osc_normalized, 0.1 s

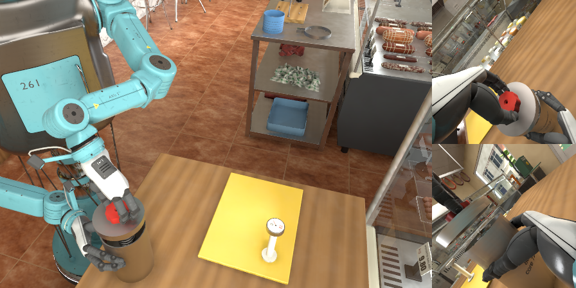R 558 -16 115, 58 81 -3, 81 -58 0, 96, tips 15 -11 123, 21 105 124, 4 103 125. L 561 -10 225, 0 0 -100, -95 -32 0, 43, tips 15 -14 124, 24 -71 125, 6 -72 125. Base. Camera 1025 -96 799, -60 45 -67, 60 80 1

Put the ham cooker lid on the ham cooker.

[0.000, 0.000, 0.000, 0.000, 0.000, 0.000, -0.76, 0.000, 0.000, 0.000, 0.000, 0.000, 0.000, 0.000, 0.000, 0.000, 0.014, -0.003, -0.042, 0.000, 0.000, 0.000, 0.41, 0.000, 0.000, 0.000, 0.000, 0.000, 0.000, 0.000, 0.000, 0.000, 0.000, 0.000, 0.000]
